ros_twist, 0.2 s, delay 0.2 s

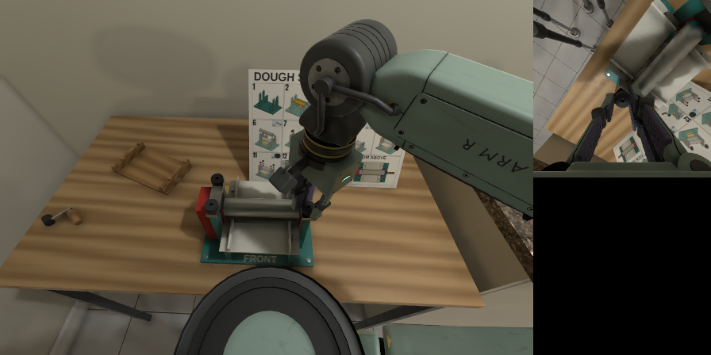R 448 -69 986, -1 0 -100, 79 62 -1, 24. Base. Head 2 52. Camera 231 2 1340, 62 2 -79, 3 -100 0

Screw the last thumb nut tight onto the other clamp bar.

twist: {linear: {x: -0.002, y: 0.002, z: -0.001}, angular: {x: -0.01, y: -0.02, z: -2.03}}
gripper: {position: 0.019}
cmd_vel: {linear: {x: 0.000, y: 0.000}, angular: {z: 0.00}}
head: {pan: 0.00, tilt: 0.00}
